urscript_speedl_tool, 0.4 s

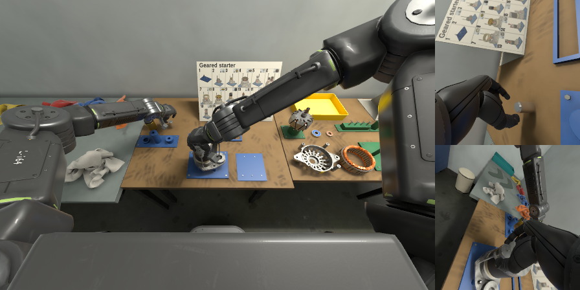R -60 422 257, 2 100 0, -90 1 43, 19, tips 14 18 104, 14 61 105, 5 38 53, -9 34 48, -18 35 43. L -252 561 540, -29 93 23, -62 0 -79, 21, tips 13 -16 104, 13 -63 106, 5 -37 63, -8 -34 56, -18 -33 50. Base. Head 0 56. Camera 628, 0 83 56, 100 0 0

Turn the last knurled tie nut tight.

speedl(in_tool([0.004, 0.007, -0.004, -0.03, -0.01, -1.21]), a=5) # right
rq_move(196) # right
set_thumb([-0.003, 0.001, 0.000]) # right
set_index([0.000, 0.000, 0.000]) # right
set_middle([0.000, 0.000, 0.012]) # right
set_ring([0.000, 0.001, 0.013]) # right
set_little([0.000, -0.002, 0.006]) # right
speedl(in_tool([-0.001, 0.003, 0.000, 0.00, 0.00, 0.00]), a=5) # left
rq_move(190) # left
set_thumb([0.000, 0.000, 0.000]) # left
set_index([0.000, 0.000, 0.000]) # left
set_middle([0.000, 0.000, 0.000]) # left
set_ring([0.000, 0.000, 0.000]) # left
set_little([0.000, 0.000, 0.000]) # left
set_base([0.000, 0.000, 0.000])
set_head([0.00, 0.00])
